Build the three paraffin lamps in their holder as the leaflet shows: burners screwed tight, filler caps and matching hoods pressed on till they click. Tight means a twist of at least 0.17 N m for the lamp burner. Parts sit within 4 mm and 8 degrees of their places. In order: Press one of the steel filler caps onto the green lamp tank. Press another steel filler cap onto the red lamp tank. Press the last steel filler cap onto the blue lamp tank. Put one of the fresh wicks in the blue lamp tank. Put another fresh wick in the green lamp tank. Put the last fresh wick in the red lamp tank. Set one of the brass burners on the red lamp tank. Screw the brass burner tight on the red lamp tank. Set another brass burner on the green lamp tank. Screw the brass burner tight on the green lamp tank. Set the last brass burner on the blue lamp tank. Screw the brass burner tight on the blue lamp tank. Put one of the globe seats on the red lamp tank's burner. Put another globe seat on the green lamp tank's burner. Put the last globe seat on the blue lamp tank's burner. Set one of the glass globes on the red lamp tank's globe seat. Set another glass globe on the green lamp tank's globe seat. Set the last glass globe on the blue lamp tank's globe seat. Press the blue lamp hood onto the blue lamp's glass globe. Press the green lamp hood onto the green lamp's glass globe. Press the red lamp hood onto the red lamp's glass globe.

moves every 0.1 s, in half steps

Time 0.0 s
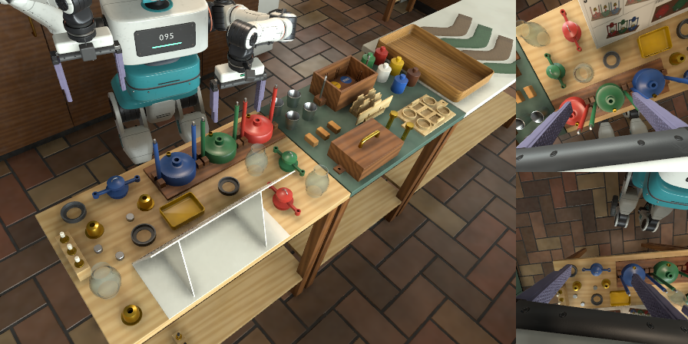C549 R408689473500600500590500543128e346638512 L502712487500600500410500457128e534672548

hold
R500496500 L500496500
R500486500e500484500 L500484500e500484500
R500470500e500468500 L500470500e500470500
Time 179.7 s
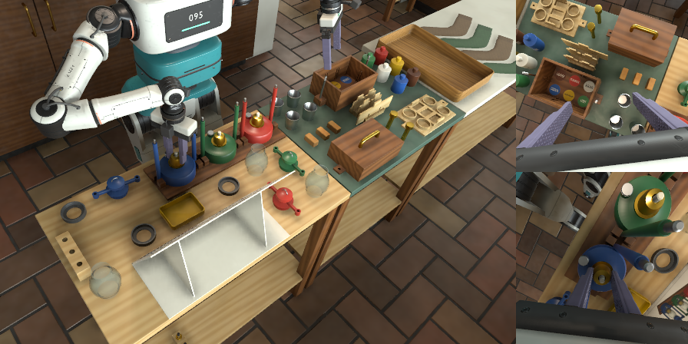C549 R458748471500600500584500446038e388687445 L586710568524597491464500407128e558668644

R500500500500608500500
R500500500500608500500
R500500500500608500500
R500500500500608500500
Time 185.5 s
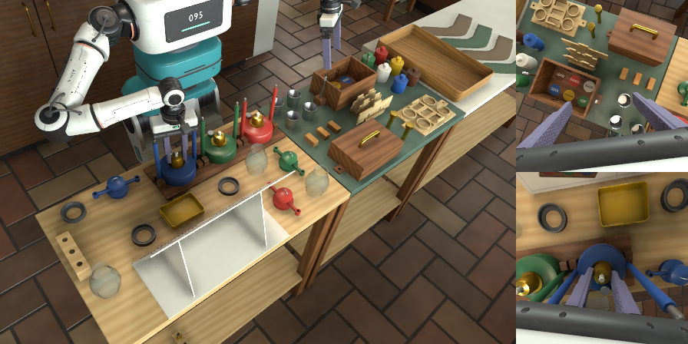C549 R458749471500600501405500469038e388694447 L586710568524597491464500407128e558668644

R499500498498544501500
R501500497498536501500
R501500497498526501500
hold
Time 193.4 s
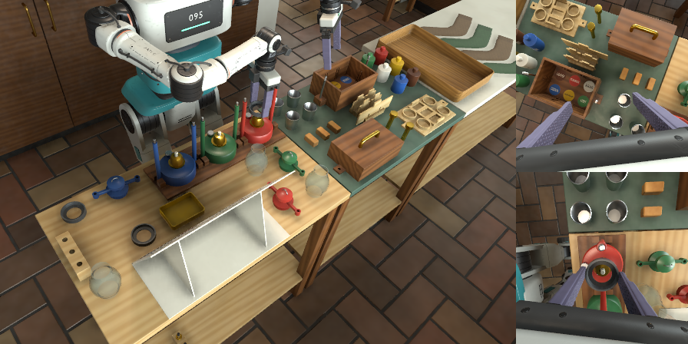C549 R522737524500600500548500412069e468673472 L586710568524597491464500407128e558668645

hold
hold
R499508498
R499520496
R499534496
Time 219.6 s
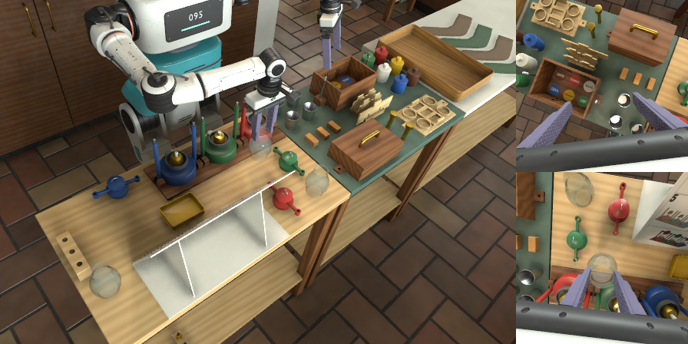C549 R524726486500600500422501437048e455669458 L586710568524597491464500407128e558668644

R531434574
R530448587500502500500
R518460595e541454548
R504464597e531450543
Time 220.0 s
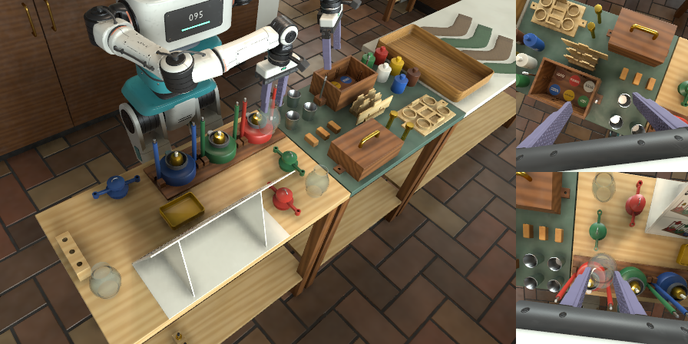C549 R530714504500600500422500438048e465660468 L586710568524597491464500407128e558668644

R483466590e516448530
R467472578500502500500e506458519
R466490555e503482510
R474508538e501500502
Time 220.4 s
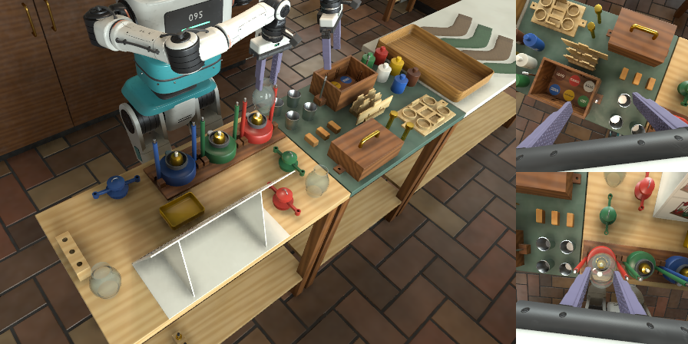C549 R524709521501600499421500439048e467652473 L586710568524597491464500407128e558668644

R485522520
R496528506
R500518500
hold
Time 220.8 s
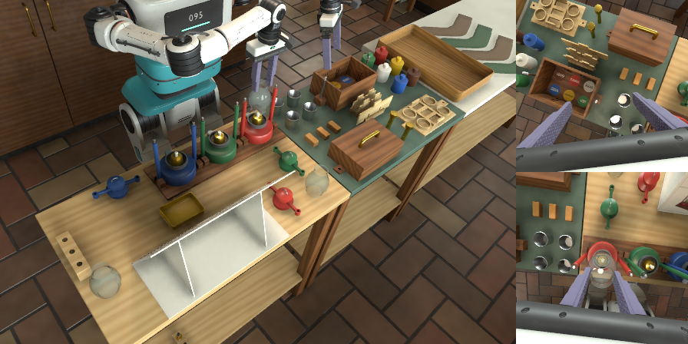C549 R522714524500600500421500438048e468654473 L586710568524597491464500407128e558668644

hold
R499508498
R499520498
R499534498
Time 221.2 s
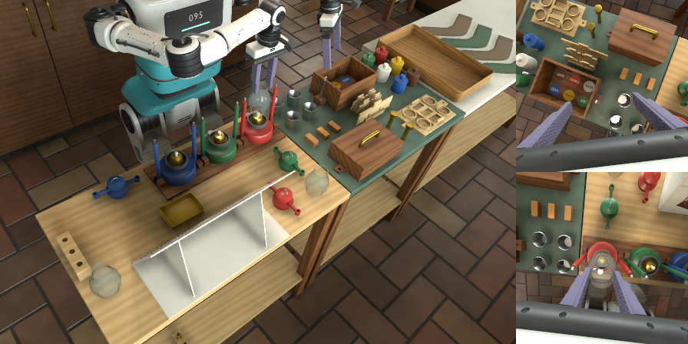C549 R522716524500600500421500438048e468655472 L586710568524597491464500407128e558668644

R501542497
R502540499
R500532500
R500524500
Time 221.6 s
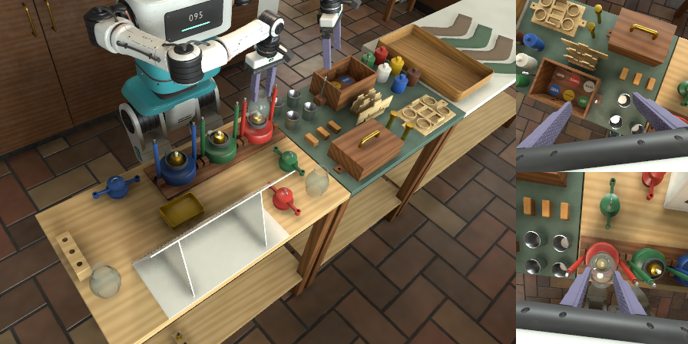C549 R522724523500600500421500438048e468659472 L586710568524597491464500407128e558668644

R498518501
R500510500
hold
R500500500
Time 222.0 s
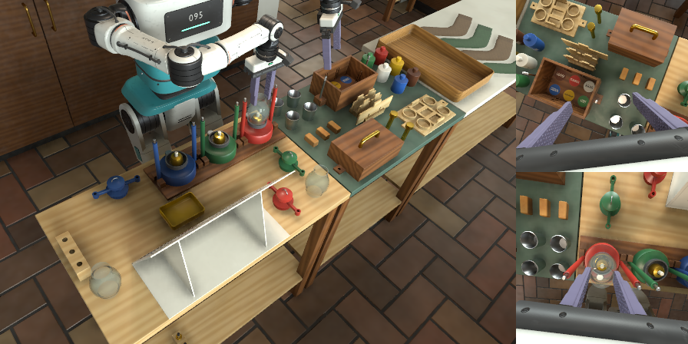C549 R522727523500600500421500438048e468661472 L586710568524597491464500407128e558668644

hold
R500500500500500500514
hold
hold
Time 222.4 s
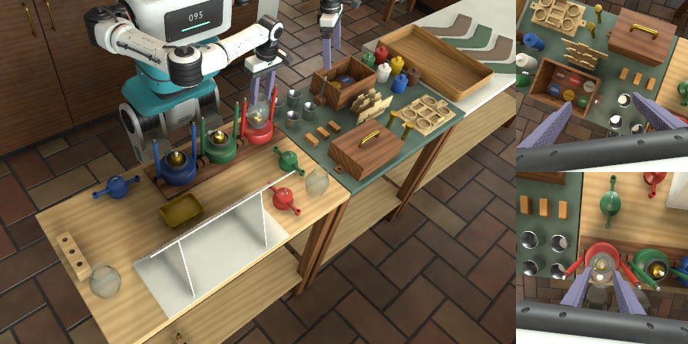C549 R522727523500600500421500438048e468661472 L586710568524597491464500407128e558668644

hold
hold
hold
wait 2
R500486500 L498502486500500500491
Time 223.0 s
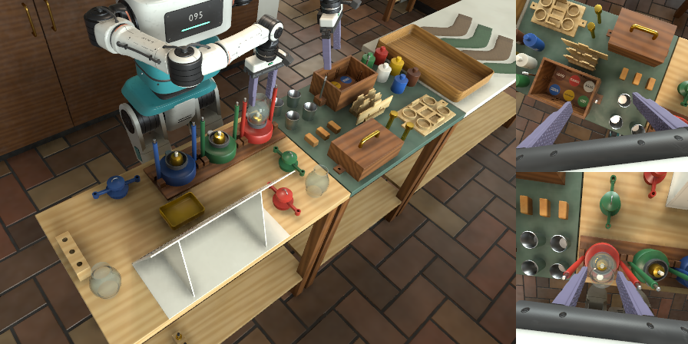C549 R522727523500600500421500438062e468661472 L586710567524597491464500407128e558668644

R499470498500498500500 L496504470500500500460
R493446492500496500500 L492508444501498502460
R486428482500492500500 L488510420501500502460
R476428466500482500500 L486512406501500504460
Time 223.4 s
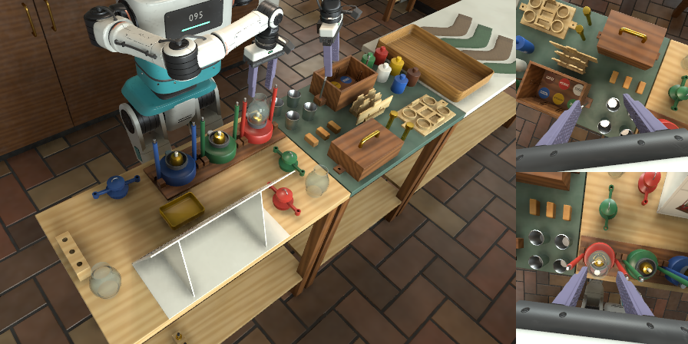C549 R520714520501600500425500434062e466655470 L584712553523597492464501407079e566664635

R463442451501470502500 L485512402499500504477
R451464434501454502500 L484512400499500504500
R444484424500440500500 L484512400
R438498419500430500500e424496441 L484512400501500504500
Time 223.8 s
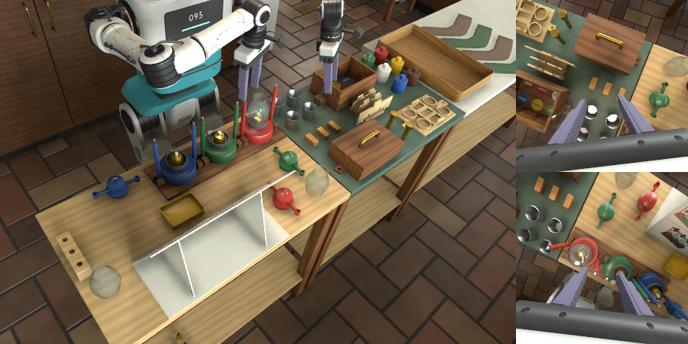C549 R509707505501600500455501411062e454653459 L581715531520598493464500407067e574658613

R437502417501424502500e419498444 L486512399501500504500
R440504419499420503500 L484512400501502504500
R441506422499416503500 L484514400499502504500
R441506422501414502500e417502466 L486514399499500504500
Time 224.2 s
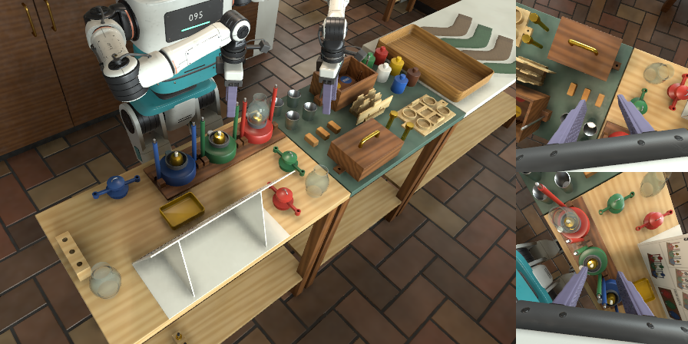C549 R496708488500600500516500401062e436655448 L577718509516599494464501407067e576656590

R443504422500414500500e413496472 L486512399499500504500
R443504422500416500500 L484510400
R440506421499416503500 L486512399501500502500
R440504419498418501500 L488512399501500502500
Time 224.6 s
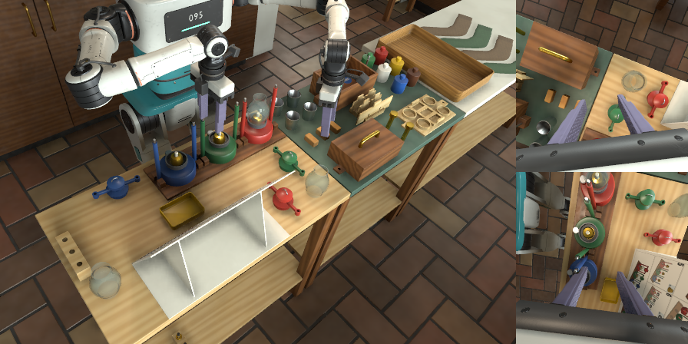C549 R483709470500600500573500431062e417657442 L574721486513599496464501407067e572656567

R440504419498422501500 L487512401499500503500
R438504419499428503500 L486516406
R438504419501434502500 L488524411498502501500
R443506422500448500500 L492540431
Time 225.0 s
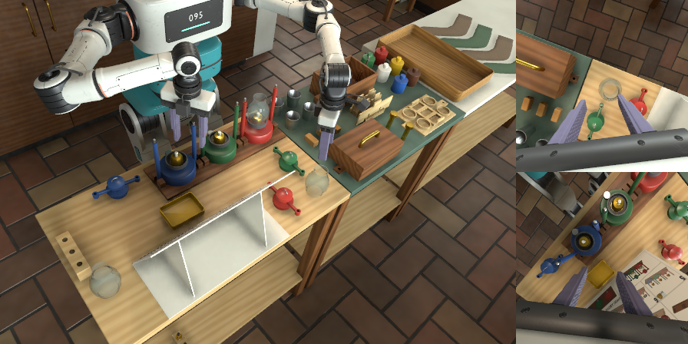C549 R469710451500600501597500477062e399662441 L571726466511599496464500407067e560659545

R448504431498464501500 L497552453
R462502449498480501500 L501548477
R477502468 L504534492
R489502487 L504516499
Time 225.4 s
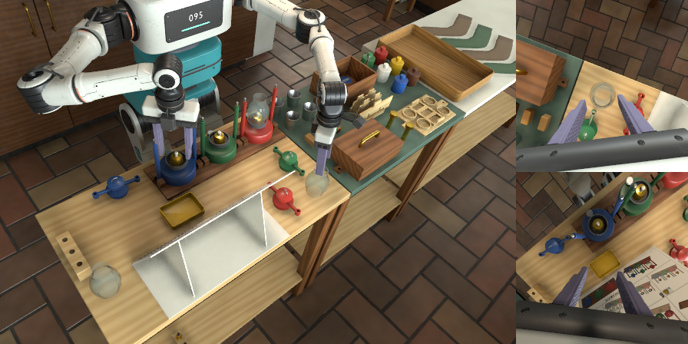C549 R462711441501600500599499489062e389664442 L571735461511599496464500407067e554665539

R497500497
hold
hold
L502508499
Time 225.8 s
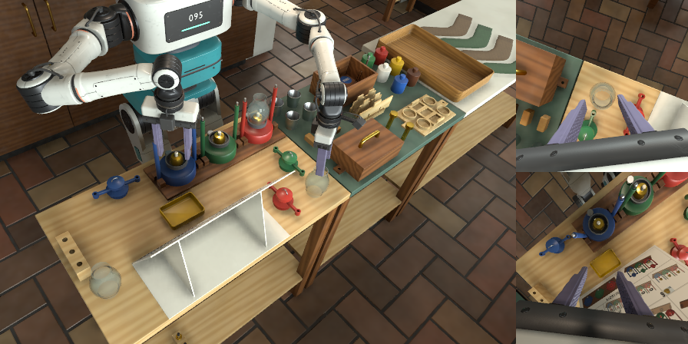C549 R462711441500600500599500489062e389664442 L571735461512599495464500407067e555665539

L502516499
L500528500
L500536500
L500532500
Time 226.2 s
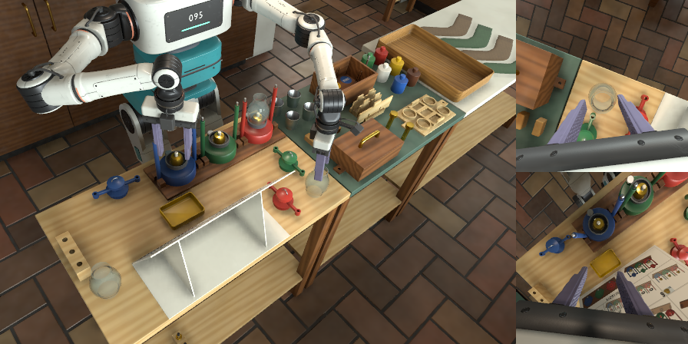C549 R462711441500600500599500489062e389664442 L571742461511599496464500407067e554668539

L500520500
L500508500
hold
hold
L500500500500500500477
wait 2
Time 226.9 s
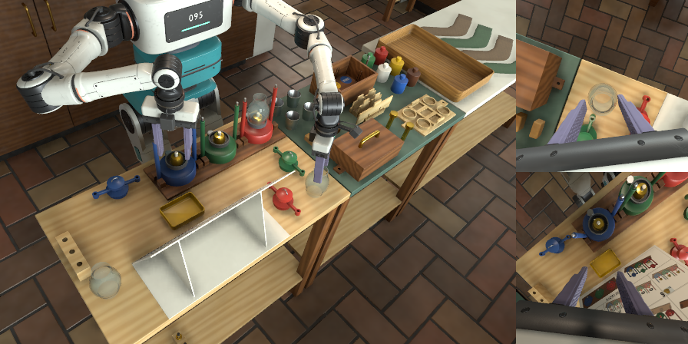C549 R462711441500600500599500489062e389664442 L571743461512599495464500407067e554669539

hold
hold
hold
hold
hold
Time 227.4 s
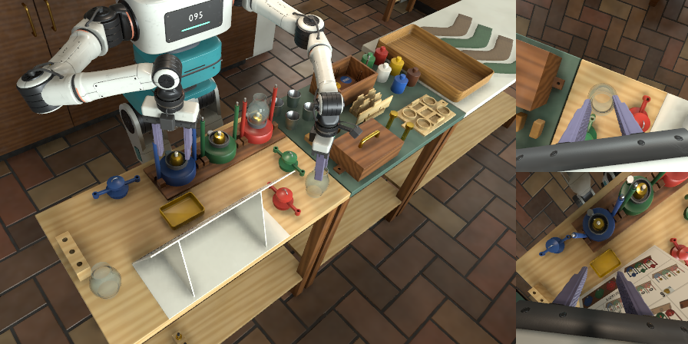C549 R462711441500600500599500489062e389664442 L571743461512599495464500407046e554669539

L500486500
L498468501
L490440503
L482420508500502500500
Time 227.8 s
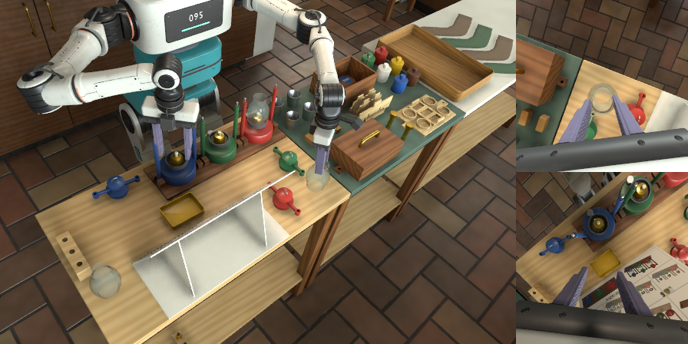C549 R462711441500600500599500489062e389664442 L570734462512599495463500407046e555666540

L462416519500506500500
L444424527501508502500
L429440534501512502500
L418456537502516499500
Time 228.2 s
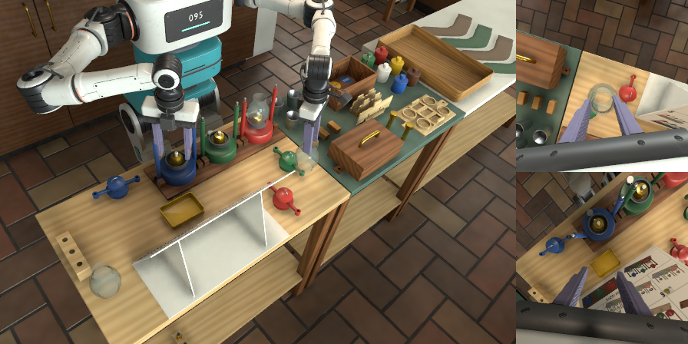C549 R462711441500600500599500489062e389664442 L556719468511599494456500410046e560657545

L410466540502518499500
L408472541501520502500
L409476542501522502500
L407474543501522502500
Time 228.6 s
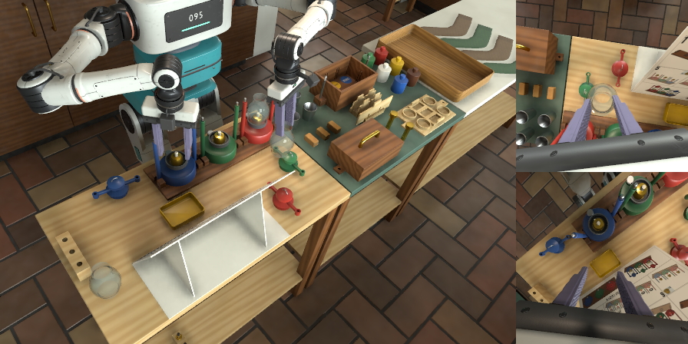C549 R462711441500600500599500489062e389664442 L536713477511599492443500418046e562652549

L406474541503522501500
L406476541503522501500
L406476541501522502500
L406476541501522502500
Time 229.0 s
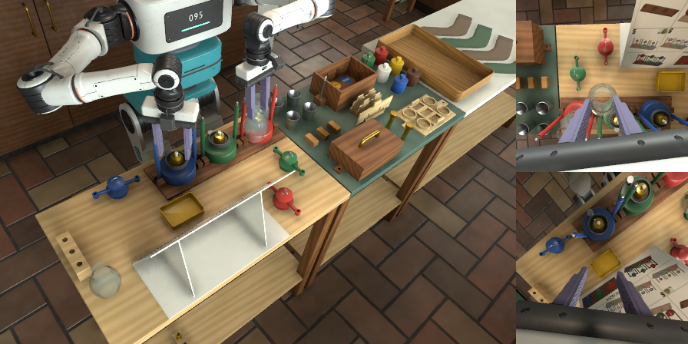C549 R462711441500600500599500489062e389664442 L515707486509599491430500429046e560649548

L408474541503520501500e475472481
L409476542503516501500
L418486537501512502500
L430502531501508502500
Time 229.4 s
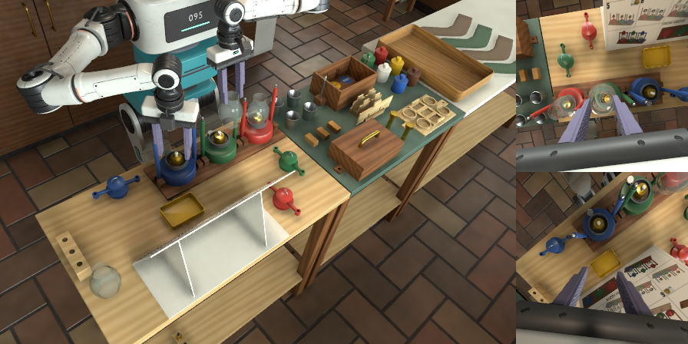C549 R462711441500600500599500489062e389664442 L496703495508599490422500437046e554643544

L449526523
L467546515
L485546507
L496534501500502500500
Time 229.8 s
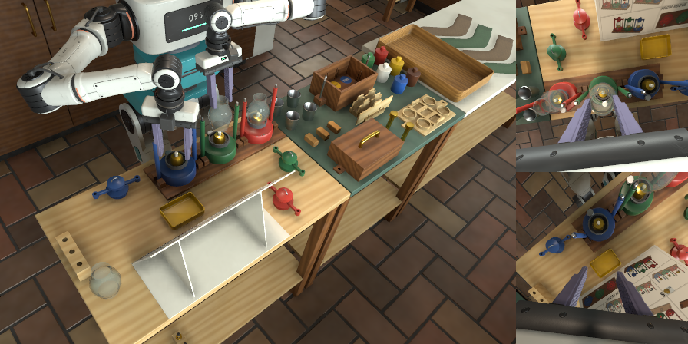C549 R462711441500600500599500489062e389664442 L490712497508599490422500438046e551646540

L500518500
hold
hold
hold
L499508498
